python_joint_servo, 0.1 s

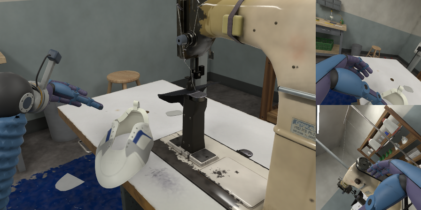R joints 34 34 -14 140 62 -42 94, 541 -55 1071, -6 99 12, 100 6 6, 116, tips 15 -27 139, 23 111 142, 6 111 142, -11 111 137. L joints 11 22 42 143 5 -92 85, 494 636 910, 86 6 -50, 6 -100 -1, 75, tips 15 7 143, 23 -83 142, 6 -83 142, -10 -84 137. Torso joints 225. Camera 271 -14 1176, 51 76 -40, 82 -57 -4
right.servo_j([0.593, 0.588, -0.250, 2.444, 1.073, -0.727, 1.639])
right.gripper.move(0.116)
right.move_thumb(0.015, -0.027, 0.139)
right.move_index(0.023, 0.111, 0.142)
right.move_middle(0.006, 0.111, 0.142)
right.move_ring(-0.011, 0.111, 0.137)
left.servo_j([0.184, 0.388, 0.726, 2.503, 0.096, -1.608, 1.481])
left.gripper.move(0.075)
left.move_thumb(0.015, 0.007, 0.143)
left.move_index(0.023, -0.083, 0.142)
left.move_middle(0.006, -0.083, 0.142)
left.move_ring(-0.010, -0.084, 0.137)
torso.move(0.225)

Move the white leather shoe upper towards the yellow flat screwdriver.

left.servo_j([0.196, 0.386, 0.620, 2.486, 0.014, -1.661, 1.498])
left.gripper.move(0.065)
left.move_thumb(0.015, 0.000, 0.143)
left.move_index(0.023, -0.081, 0.142)
left.move_middle(0.006, -0.081, 0.142)
left.move_ring(-0.010, -0.081, 0.137)
